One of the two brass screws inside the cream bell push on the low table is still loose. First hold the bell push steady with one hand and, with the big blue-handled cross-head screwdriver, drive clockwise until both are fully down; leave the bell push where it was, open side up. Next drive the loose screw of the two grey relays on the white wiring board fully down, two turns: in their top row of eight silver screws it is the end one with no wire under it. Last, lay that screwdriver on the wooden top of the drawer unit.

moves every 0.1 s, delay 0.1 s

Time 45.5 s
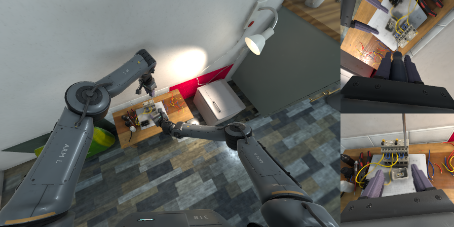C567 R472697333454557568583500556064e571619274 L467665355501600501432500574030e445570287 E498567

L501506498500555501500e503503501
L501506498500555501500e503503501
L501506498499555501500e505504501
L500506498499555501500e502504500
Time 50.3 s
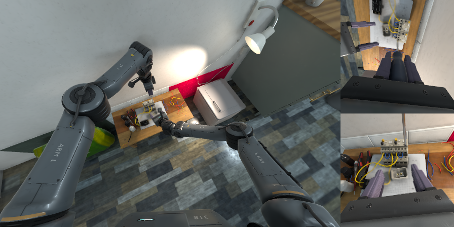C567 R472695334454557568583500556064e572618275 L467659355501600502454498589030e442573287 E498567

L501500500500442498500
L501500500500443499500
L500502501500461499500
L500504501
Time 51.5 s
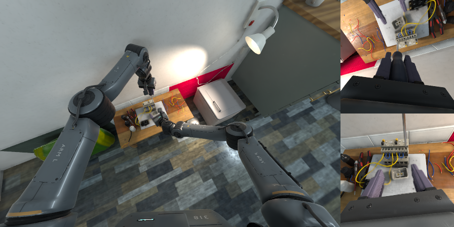C567 R472695333454557568583500556064e572618274 L467662355501600503400500509030e444578286 E498567

L500505500501506500500
L499505501500514500500
L500505501500530501500
L501505500501546502500e499492502
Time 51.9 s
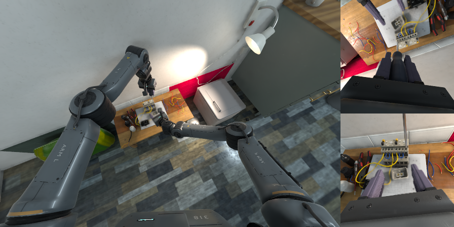C567 R472695334454557568583500556064e572618274 L467663355502600503402501519030e444579286 E498567

L501505500501553502500e496486502
L500505499501554502500e495488502
L500505499501555502500e497492502
L500505499500555502500e502493500
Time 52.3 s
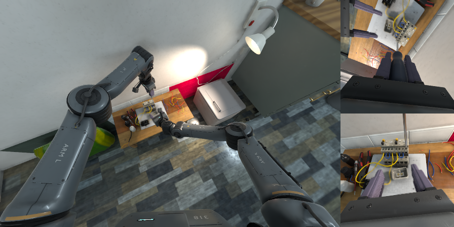C567 R472695333454557568583500556064e572618274 L467663355501600502440499580030e444574287 E498567

L500505499500555502500e503496500
L500505499501555502500e500494501
L500505499501555502500e499492501
L499505499500555501500e500495499
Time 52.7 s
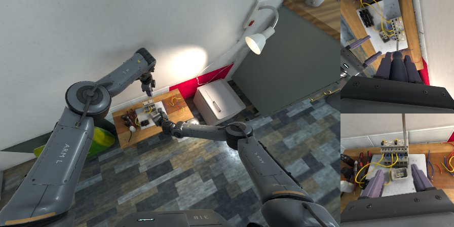C567 R472695334454557568583500556064e572618274 L467663355500600501528499596030e445569287 E498567

L499505499500554501500e500499500
L500505499500554502500e503502499
L500505499501555502500e501503501
L500505499500555501500e500503499
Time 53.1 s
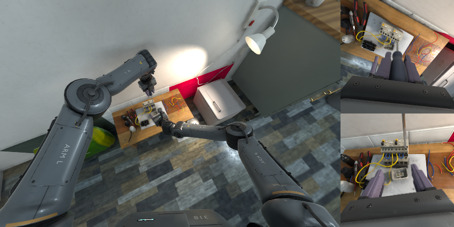C567 R472695334454557568583500556064e572618274 L467663355499600500584501554030e445568287 E498567

L499505500500555501500e499502500
L500505499500555501500e498502501
L500505499500555501500e497502499
L500505499500555502500e497502499
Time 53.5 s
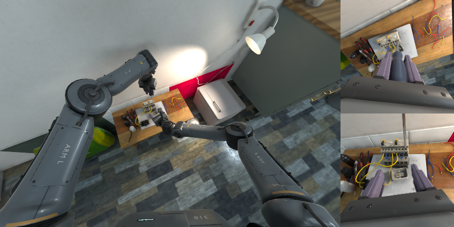C567 R472695334454557568583500556064e572618274 L467663355498600501597502475030e445568287 E498567

L500505499500555501500e496500499
L499505499500555501500e495500500
L499505499500554501500e495501500
L500505499500554501500e495500499
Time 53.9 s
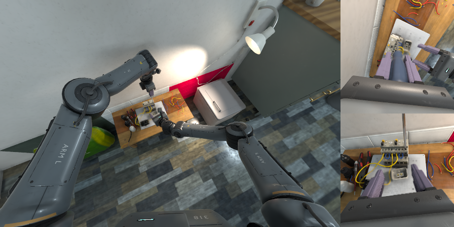C567 R472695334454557568583500556064e572618274 L467663355498600502548503412030e444568287 E498567

L500505499500555502500e497496500
L500505499500551502500
L500505499500532501500
hold
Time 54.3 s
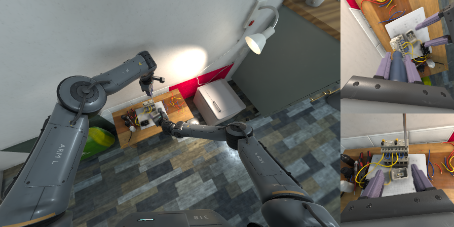C567 R472695333454557568583500556064e572618274 L467663355499600503471503404030e443565287 E498567

hold
L500505499501501500500
hold
hold
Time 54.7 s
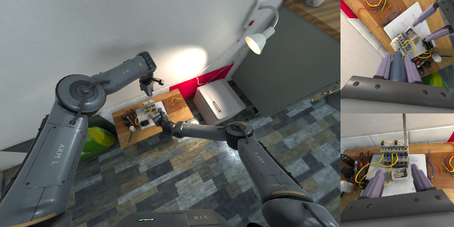C567 R472695334454557568583500556064e572618274 L467663355499600503461503408030e443564287 E498567

L500502499
L500499499501499501500
L500494499500492501500
L500490500500482500500
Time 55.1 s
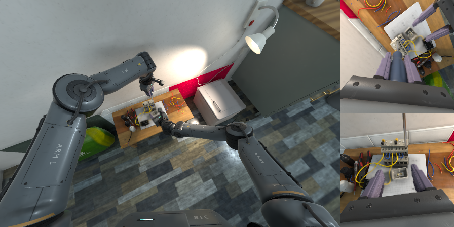C567 R472695333454557568583500556064e572618274 L467663355499600504461503408030e442564287 E498567

L500490500500466499500
L500493500500450499500
L500497499500443499500
L500499499501442499500
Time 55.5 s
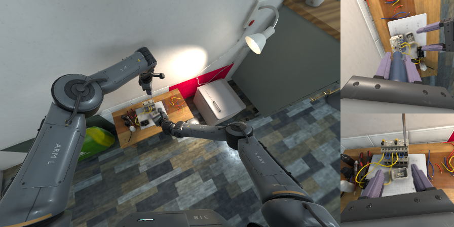C567 R472695333454557568583500556064e572618274 L467659355498600503510503401030e442565287 E498567

L500500500501442499500
L499500500501442498500
L500500500501442498500e501504501
L500500500500442499500e504498500
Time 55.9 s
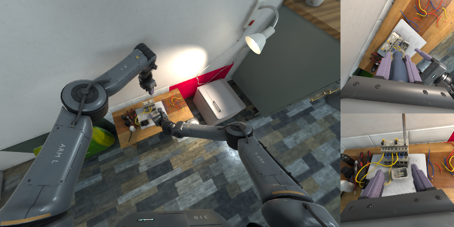C567 R472695333454557568583500556064e572618275 L467659355498600502584503445030e443570287 E498567

Re500500500 L501499500500442499500
L501500499501442499500
L500500500501441499500e500500500
L499501500500441499500
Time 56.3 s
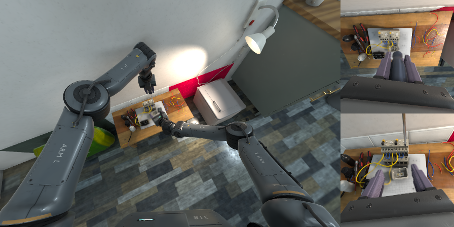C567 R472695334454557568583500556064e572618275 L467658355498600501595501530030e445571287 E498567

L501499500501442498500e497502501
L501500500501442498500
L500500500501442499500
L500500500500443499500e498504499
